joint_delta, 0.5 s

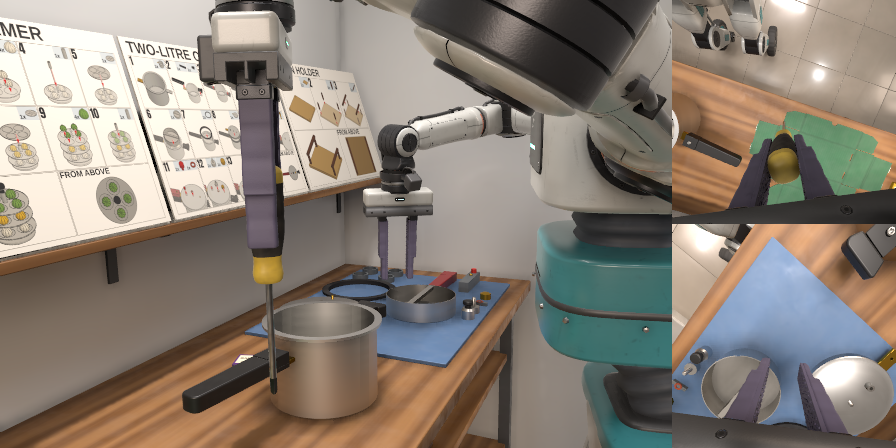R joints 109 72 -115 122 88 -83 120, 380 -339 125, 3 -7 -100, 94 33 1, 39. L joints 117 66 -87 108 -70 113 -119, 382 330 328, 0 0 -100, -26 97 0, 29. Torso joints 374. Base. Camera 194 789 412, 26 -95 -16, -97 -26 -3

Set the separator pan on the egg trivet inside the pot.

R474676508433494498565497 L500500500499500501500471 B500500500
